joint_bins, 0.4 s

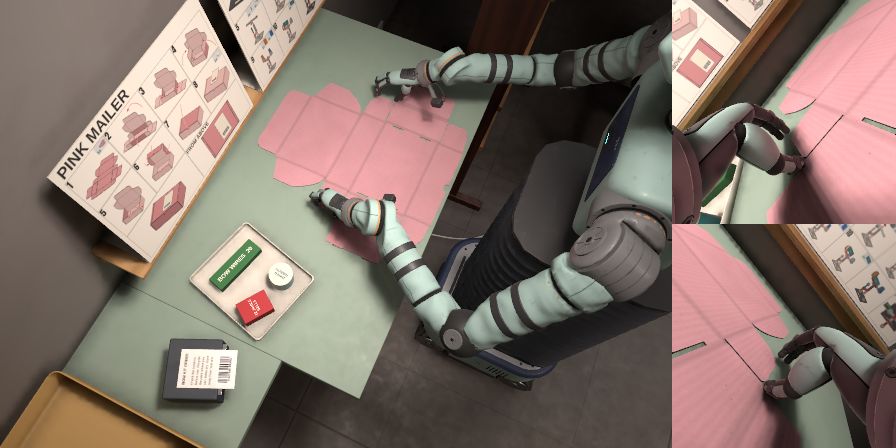R joints 25 25 -25 91 26 -58 42, 563 -175 19, 26 5 -96, 95 17 26, 37, tips 13 16 105, 18 66 105, 4 66 105. L joints 27 33 -32 91 27 -55 50, 562 193 19, 26 -4 -96, -95 16 -26, 37, tips 13 -16 105, 17 -66 105, 4 -66 105. Torso joints 300. Base. Camera 313 684 1178, 17 -36 -92, -90 -44 1

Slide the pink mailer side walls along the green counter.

123 130 128 137 129 124 129 137 128 127 129 128 128 128 128 128 128 121 129 129 138 126 123 131 145 127 130 128 128 128 128 128 128 128 128 128 128 128
